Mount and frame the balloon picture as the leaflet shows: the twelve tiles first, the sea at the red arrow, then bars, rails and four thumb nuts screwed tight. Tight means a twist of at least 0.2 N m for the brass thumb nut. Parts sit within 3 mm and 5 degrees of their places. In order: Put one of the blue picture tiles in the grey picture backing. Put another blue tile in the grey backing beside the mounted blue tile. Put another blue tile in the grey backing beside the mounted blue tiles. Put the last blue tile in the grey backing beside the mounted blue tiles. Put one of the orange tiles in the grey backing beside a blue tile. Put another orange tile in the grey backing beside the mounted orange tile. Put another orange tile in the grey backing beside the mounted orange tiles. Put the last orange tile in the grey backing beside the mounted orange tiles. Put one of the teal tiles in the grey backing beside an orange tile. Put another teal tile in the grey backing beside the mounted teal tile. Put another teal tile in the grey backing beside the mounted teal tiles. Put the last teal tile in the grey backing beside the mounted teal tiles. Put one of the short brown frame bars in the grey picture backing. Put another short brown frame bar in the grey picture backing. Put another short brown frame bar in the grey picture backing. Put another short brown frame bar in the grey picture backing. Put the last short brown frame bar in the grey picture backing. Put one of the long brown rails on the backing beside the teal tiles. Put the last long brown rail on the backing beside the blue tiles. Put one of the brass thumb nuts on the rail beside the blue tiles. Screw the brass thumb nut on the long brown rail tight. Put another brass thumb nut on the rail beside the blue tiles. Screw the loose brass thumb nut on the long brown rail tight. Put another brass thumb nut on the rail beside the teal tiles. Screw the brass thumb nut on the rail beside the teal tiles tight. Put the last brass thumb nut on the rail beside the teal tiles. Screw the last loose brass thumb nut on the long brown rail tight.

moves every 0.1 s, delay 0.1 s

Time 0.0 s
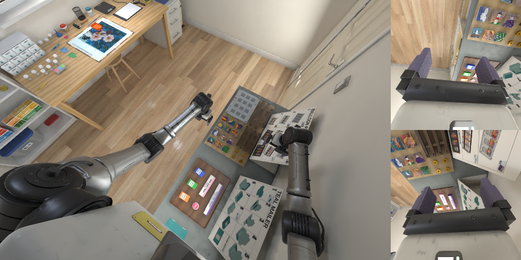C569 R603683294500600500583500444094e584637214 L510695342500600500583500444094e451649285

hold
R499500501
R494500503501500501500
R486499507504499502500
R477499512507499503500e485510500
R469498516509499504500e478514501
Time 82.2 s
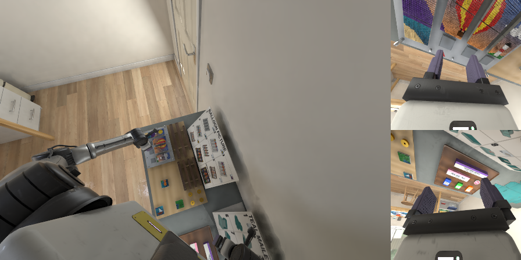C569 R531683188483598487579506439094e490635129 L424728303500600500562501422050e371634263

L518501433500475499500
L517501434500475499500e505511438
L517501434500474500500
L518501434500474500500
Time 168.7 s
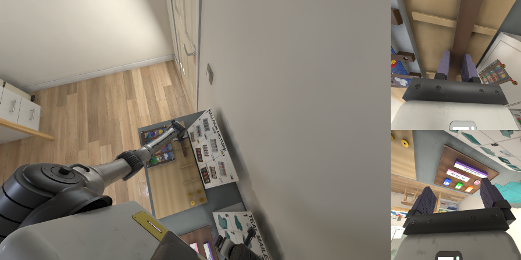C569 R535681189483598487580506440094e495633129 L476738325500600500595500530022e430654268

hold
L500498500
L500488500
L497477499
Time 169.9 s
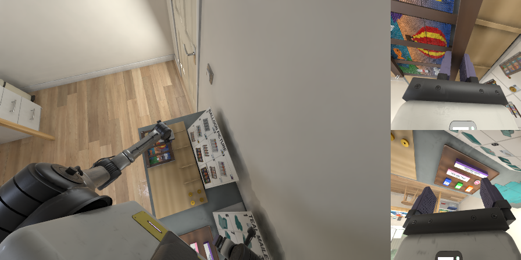C569 R535681189483598487580506440094e495633129 L456728318500600500595500530021e408652259

hold
hold
L500500500
L499502500
L499503500
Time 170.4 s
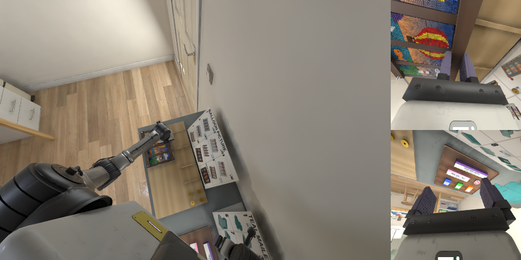C569 R535681189483598487580506440094e495633129 L456728318500600500595500531021e408652259

L500504500
L500505500
L500506500
L500506500
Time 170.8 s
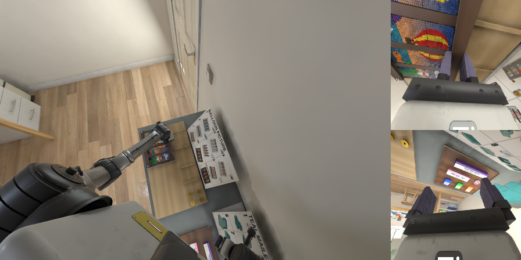C569 R535681189483598487580506440094e495633129 L455730318500600500595500531021e409652259

L500506500
L500505500
L499503501
L499502502
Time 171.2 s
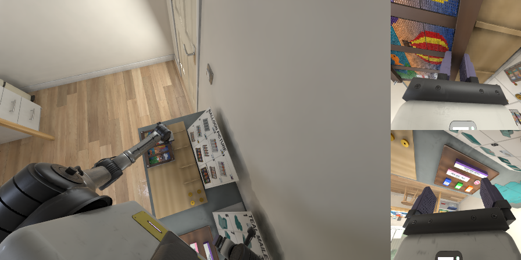C569 R535681188483598487580506440094e495633129 L456732318500600500595500531021e409652259

L499502500
L499502499500500501500
L501503499
L502503499
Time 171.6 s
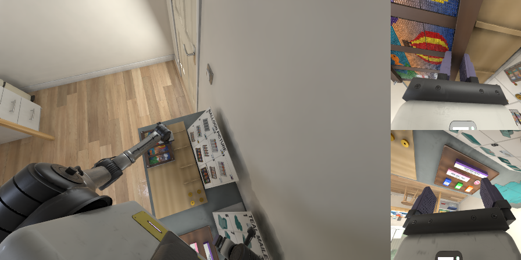C569 R535681189483598487580506440094e495633129 L455732318500600500595500531021e410653259

L502503501
L501503502
L501500500
hold
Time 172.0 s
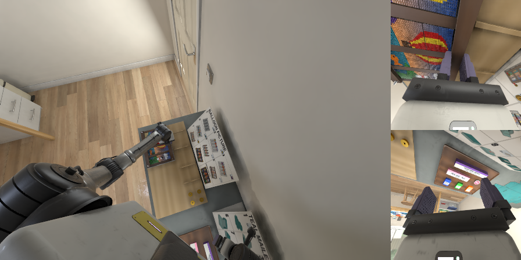C569 R535681188483598487580506440094e495633129 L456733318500600500595501531021e410653259

hold
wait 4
L498501500
L496501500
L498501499
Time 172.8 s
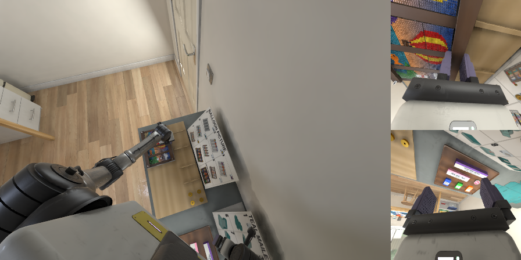C569 R535681189483598487580506440094e495633129 L456732318500600500595500531021e410653259

L500501498
L502501499
L502501501
L501501503
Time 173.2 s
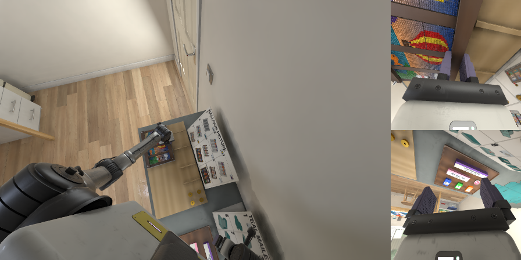C569 R535681188483598487580506440094e495633129 L456733318500600500595500531021e410653259

L498500503
L498500501
L499500500
L499501500
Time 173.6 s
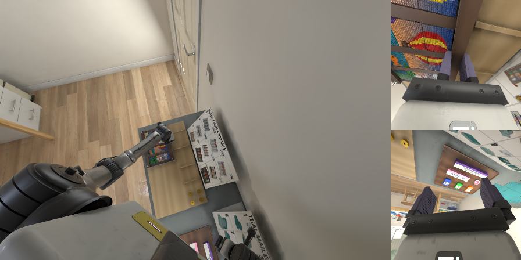C569 R535681188483598487580506440094e495633129 L456733318500600500595500531021e410653259

L500503500
L500504500
L500504500
hold
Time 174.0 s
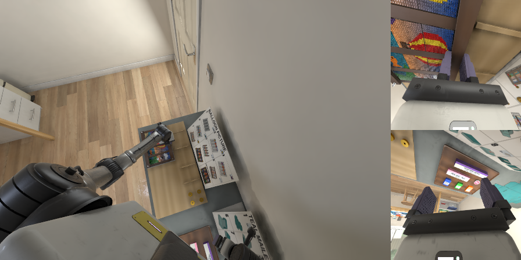C569 R535681189483598487580506440094e495633129 L456734318500600500595500530021e411653259

hold
L500500500
hold
hold
hold
L500500500500500500517
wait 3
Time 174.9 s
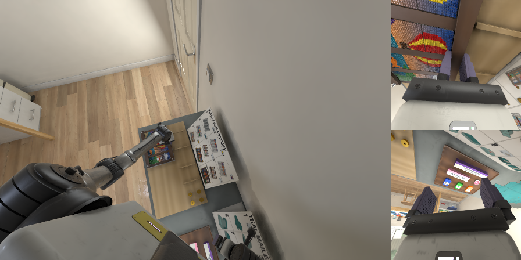C569 R535681189483598487580506440094e495633129 L456734318500600500595500530028e411653259

hold
hold
L500497500
L501488499
